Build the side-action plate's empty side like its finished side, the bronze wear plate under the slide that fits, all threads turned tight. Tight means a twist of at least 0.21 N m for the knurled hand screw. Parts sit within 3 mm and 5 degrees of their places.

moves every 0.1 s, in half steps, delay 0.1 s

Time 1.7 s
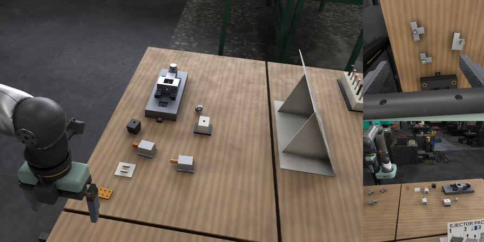C541 R453647343500600500599499483110e365576360

hold
B503500500
B510500500
B521500500
B532501500
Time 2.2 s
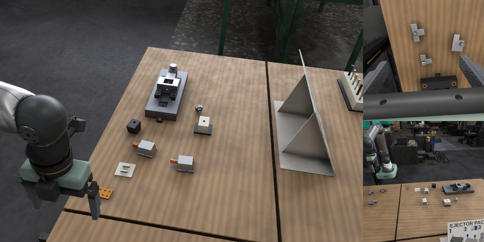C541 R453647346501600500599499483110e365576361

B541501500
B549500500
B555501499
B560502499
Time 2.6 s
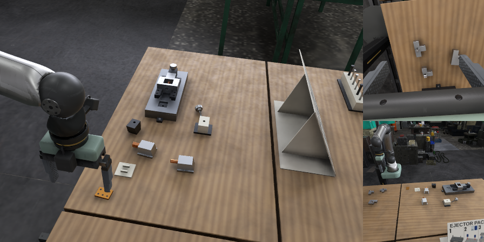C541 R457647365500600500599500483110e368576378

B564501500
B566501500
B566501500
B565501500
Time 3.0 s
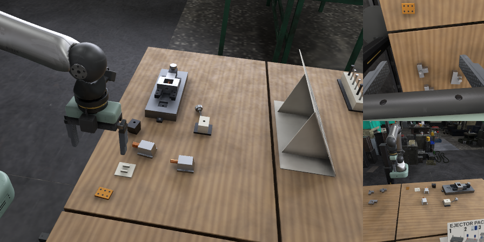C541 R461647393500600500599499483110e372576406

B561501500
B557501499
B551501499
B543501500
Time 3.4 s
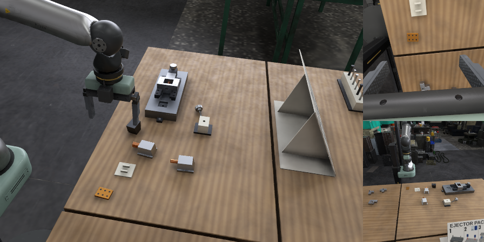C541 R465647419500600500598499483110e376576433

B534501500
B524500500
B514500500
hold
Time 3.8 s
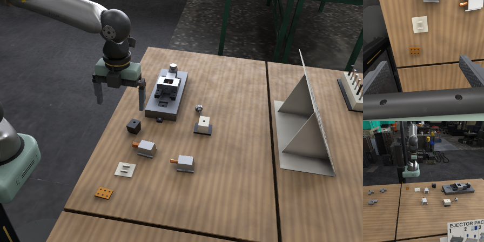C541 R467647433500600499598499483110e379576448

hold
hold
hold
hold
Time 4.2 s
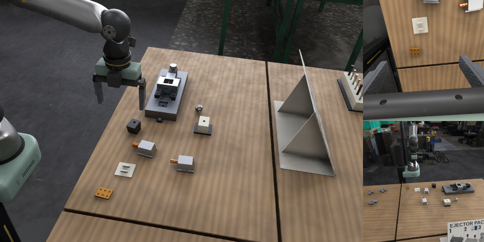C541 R467647433501600500598499483110e379576449

hold
R495524491500518500460
R491548482500538500460
R488568474500554500461
R487582470500566500500
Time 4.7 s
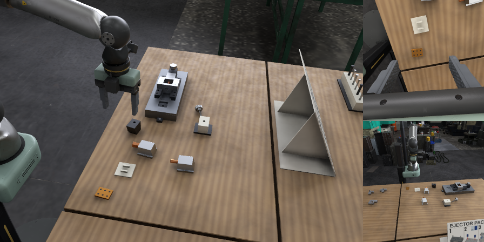C541 R466651431500600500596499473078e379576450

R486588466500570500500
R484590465500570500500
R484590465500572500500
R484590467500572500500
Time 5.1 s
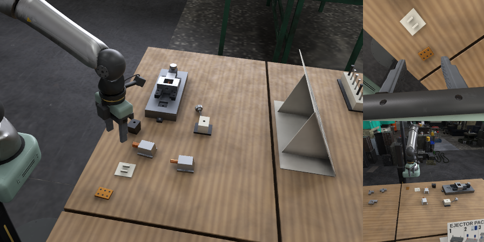C541 R463672424500600500567500426054e384578451

R484588467500570500500
R486588466500570500500
R486590465500570500500
R486586466500566500500
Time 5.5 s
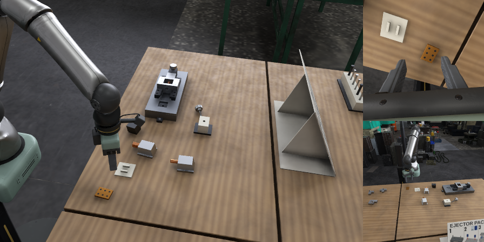C541 R460692416500600500518500402054e395582454

R488568472500554500500
R491550482500540500500
R495526491499522498500
hold
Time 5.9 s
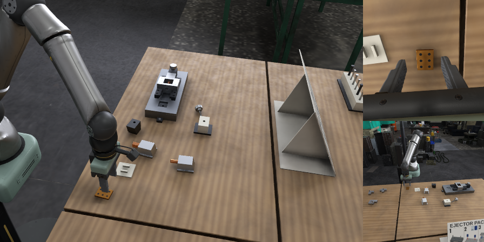C541 R457707410500600501477501403054e407588455

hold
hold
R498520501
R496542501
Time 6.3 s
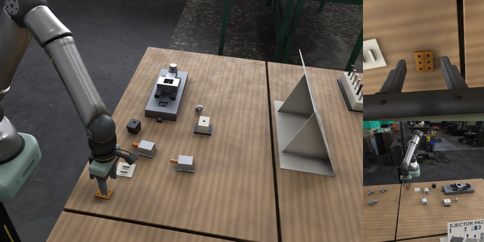C541 R457708410500600500474500404054e407588455

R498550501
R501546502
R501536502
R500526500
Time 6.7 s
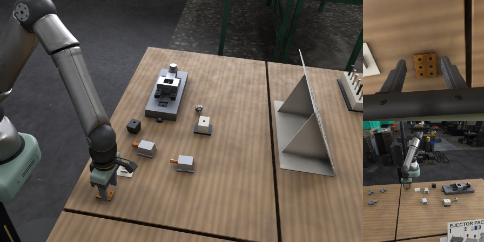C541 R457718410500600500474500404054e414592453

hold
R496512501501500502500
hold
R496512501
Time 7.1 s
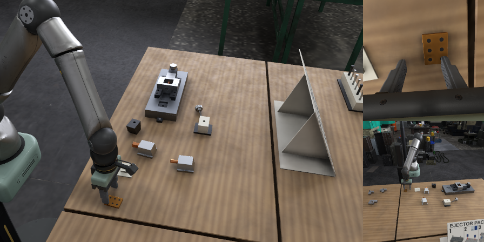C541 R457720410500600499474499403053e415593454

R496508501
R497482497
R495454491
R496442480
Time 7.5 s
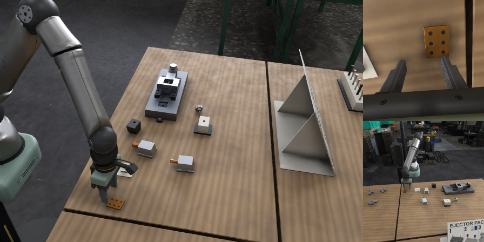C541 R457717410500600499474499403054e414593454

R496450472
R500470479
hold
R500500500
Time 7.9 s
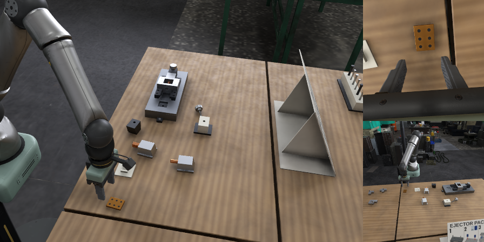C541 R456708405500600500474500403054e409589452

hold
hold
hold
R507518494
R511538488
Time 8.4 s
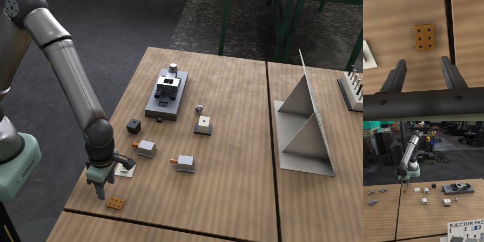C541 R456709405500600500474500403054e409589452

R510548491
R503548497
R500540500
R500528500
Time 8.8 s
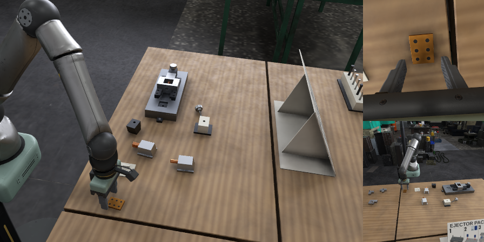C541 R458719404500600500474500403054e416594450

R500512500
hold
hold
hold
R500502500500500500460
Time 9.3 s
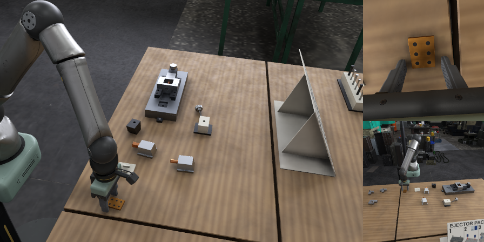C541 R458721404500600500474500403054e418595449

R500502500500500500460
R501502502500500500465
hold
R501486502e494496508
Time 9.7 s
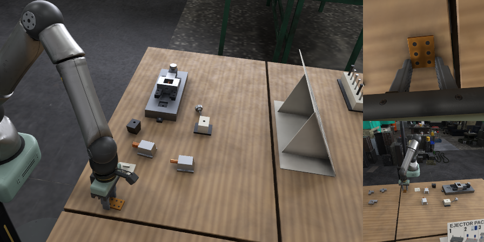C541 R458721404500600500474500404035e418595450

R501458502e477484515
R502432506500498500500e459470518
R504416513500494500500e449464517
R512424536501486502500e448468523
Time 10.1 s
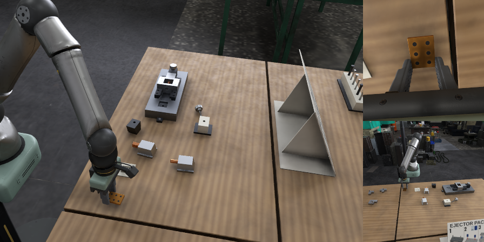C541 R458715404500600500474500403035e413592452

R519446567501474504500
R526470590499464504500
R529488600497460505500
R530498606499460504500
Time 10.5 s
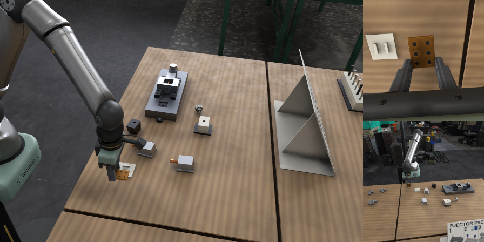C541 R462700418498600499492499400035e403586458

R532500605499460504500
R530500606499458502500
R530502606497458503500
R532500605497458503500
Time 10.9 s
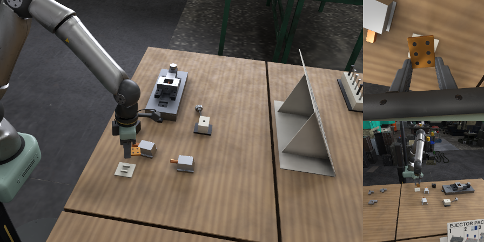C541 R468700441496600496524498403035e402587466

R533500607499458502500
R532500605499458502500
R532500603497460503500
R532500605496460501500
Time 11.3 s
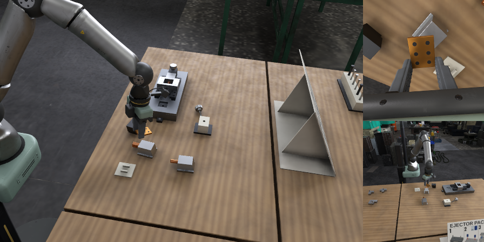C541 R474700461495600493550497414035e404591474

R532500605496458501500e511528547
R532500603496458501500e513532546
R532500605496458501500e515534544
R532500605496458501500
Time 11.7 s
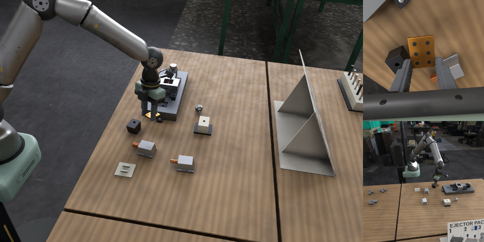C541 R481700485496599488575495434035e407597484

R532500605496460501500
R534500605498460499500
R533500603498460499500
R528508590498464499500
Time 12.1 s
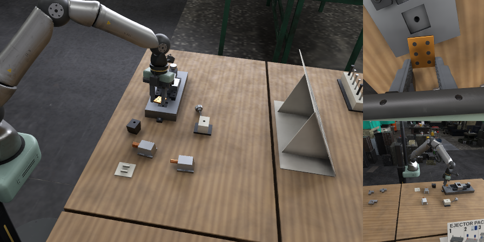C541 R489700511500599484593494464035e411606493

R521518565498474499500
R512518536500484500500
R504510515
hold
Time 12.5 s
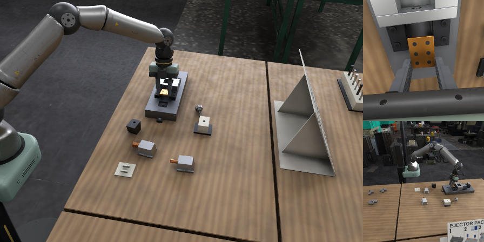C541 R494702525504598482598493483035e415615499

R500498500
hold
hold
R498508501498500499500
R498520501496502499500
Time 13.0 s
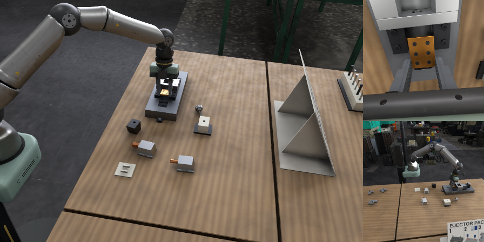C541 R494703526504598483599493485035e415615499

R500524500
R501520498
R499514498
R500510500
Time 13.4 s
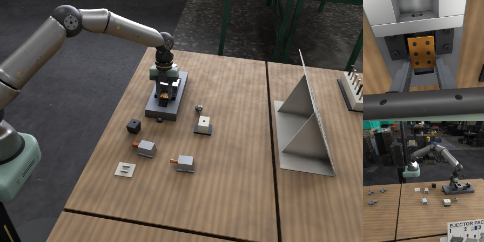C541 R494707526504598481598493484035e416618501

R498506501
R496502501
R496502501502500506500
R500504500501498512500
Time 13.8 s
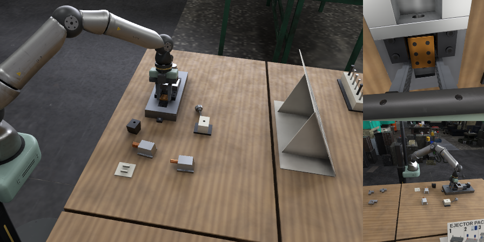C541 R494709526504598481598493484035e416618501

R500506500501498512500
R500506500
R500502500501500502500
hold
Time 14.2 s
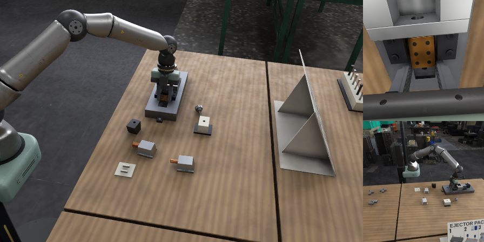C541 R494710526498598482599499484035e419621500

hold
R500500500500500500510
R500500500500500500508
hold
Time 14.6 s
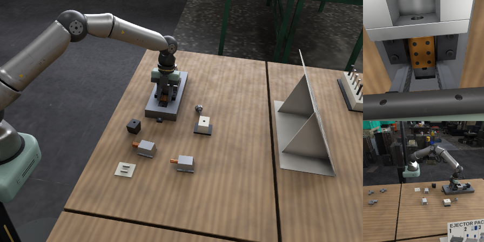C541 R494710526497598482599500484035e419621500

hold
R500500494504500499500
R498500486508500498500
R497500482512500499500
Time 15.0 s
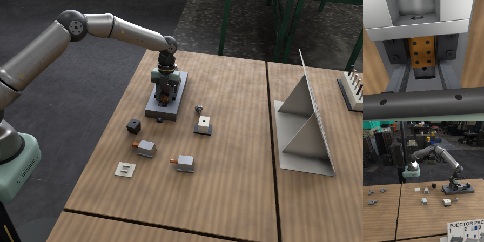C541 R494710526497598483599500484043e419620499

R497500482512500499500
R498500486510500499500
R498500494
hold
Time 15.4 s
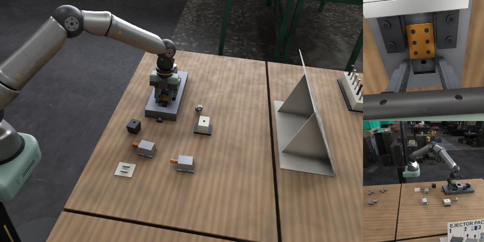C541 R493710522499600491599500484043e418615495

hold
R500500500500500500481
hold
hold
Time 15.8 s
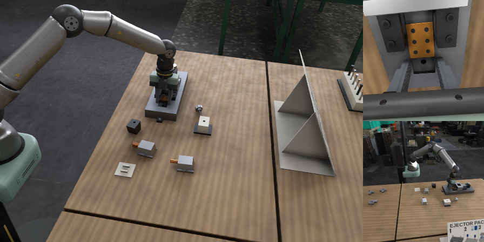C541 R493710522499600492599500484025e419615495

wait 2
R501500504
R501500510
R502500514
R502500516
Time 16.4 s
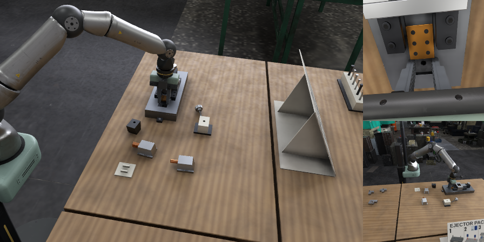C541 R494710523498600492599500484024e419615495

R502500516
R501500512
R500502506
hold
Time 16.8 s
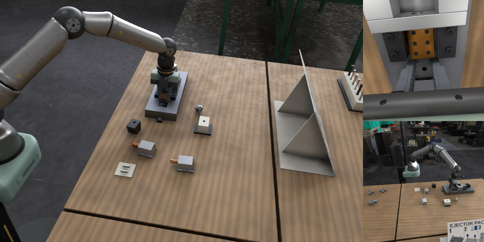C541 R494710526499600492599500484024e419617496

R501500502
hold
R501496498500500500538
R502476493500504500500
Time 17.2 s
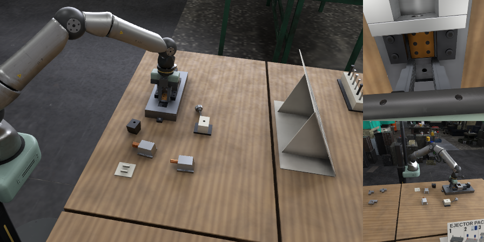C541 R494710527499600492599500484024e419617497

R505454482500510500500
R512458453501524498500
R519478422502540499500
R525494406502548499500
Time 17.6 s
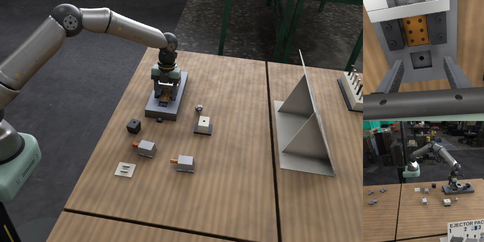C541 R495703521499600492597499475062e418613493

R528502402502552499500e513492473
R526504403502552499500
R528504402501552498500
R526504403503552497500
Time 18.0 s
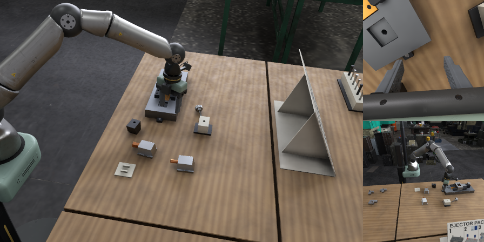C541 R501703500496600495580500440062e421611487

R526504403503550497500
R528506402501550498500
R528504402499552498500
R528504401501552498500
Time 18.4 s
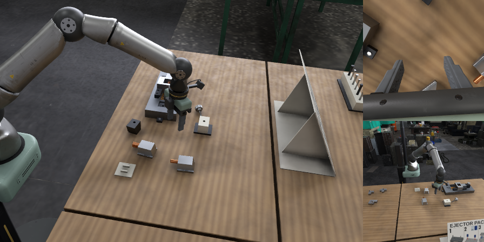C541 R507704479497600498551500414062e425611479

R526506401501552498500
R526504403499550496500
R528504407499548496500
R522504423501540498500
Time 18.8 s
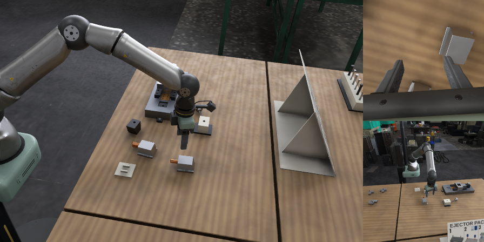C541 R513705457499600499514500401062e431614471

R515504444499530498500
R508500471499516498500
R503500489
hold
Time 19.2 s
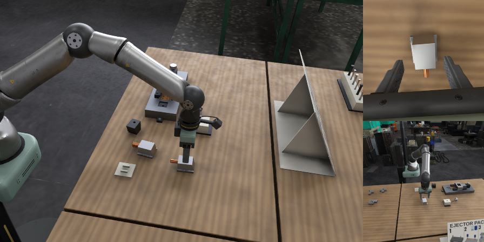C541 R517705444500600500490500400062e435617466

R501500502
R501504502
R501526502
R501548502
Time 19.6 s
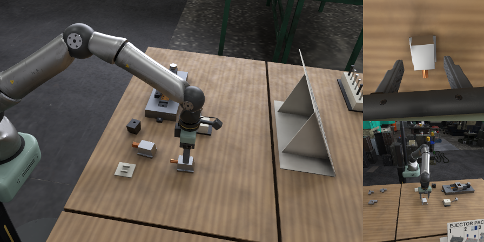C541 R517705444500600500490500400062e435617466

R501546502e513524509
R500534500
R500516500
hold
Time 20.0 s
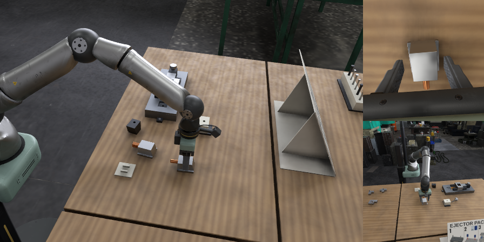C541 R517715444500600500490500400062e437621467

R500500500
hold
R500500500500500500460
R500500500500500500460
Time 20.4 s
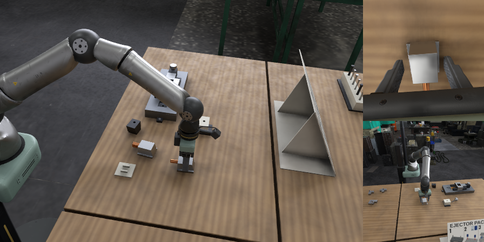C541 R517715444500600500490500400062e437621467

R500500500500500500460
R500500500500500500490
R501496502500500500490
R499474504500502500490
R497450511500506500500
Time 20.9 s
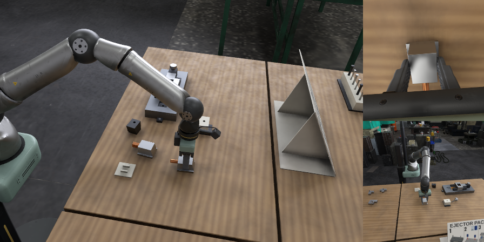C541 R517715444500600500490500400040e437621467

R491436534500520500500
R482440561500536500500
R474460582498550501500
R472480591500556500500
